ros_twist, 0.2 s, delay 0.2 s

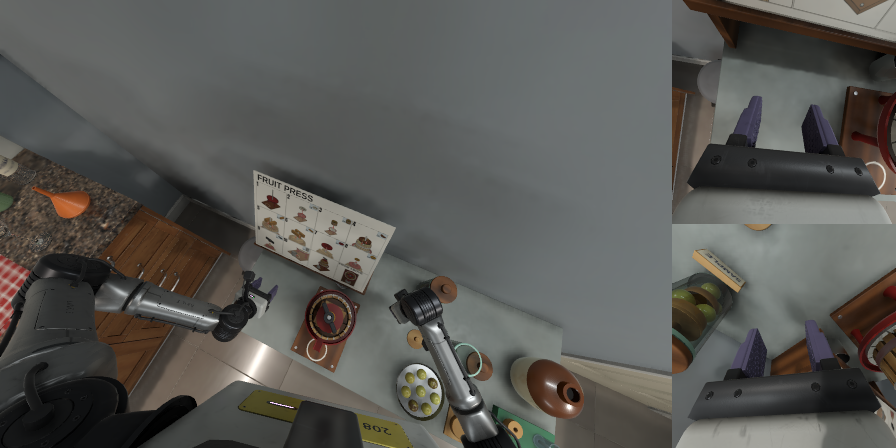R 268 -192 146, 0 0 -100, -67 75 0, 50. L 243 257 122, 64 -15 -75, -23 -97 0, 51. Base. Head 11 69. Camera 215 11 906, 36 7 -93, 19 -98 0

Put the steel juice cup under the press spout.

right_twist: {linear: {x: 0.000, y: 0.000, z: 0.000}, angular: {x: 0.00, y: 0.00, z: 0.00}}
right_gripper: {position: 0.050}
left_twist: {linear: {x: 0.010, y: -0.058, z: -0.038}, angular: {x: -0.17, y: -0.32, z: -0.58}}
left_gripper: {position: 0.093}
cmd_vel: {linear: {x: 0.000, y: 0.000}, angular: {z: 0.00}}
head: {pan: 0.00, tilt: 0.00}
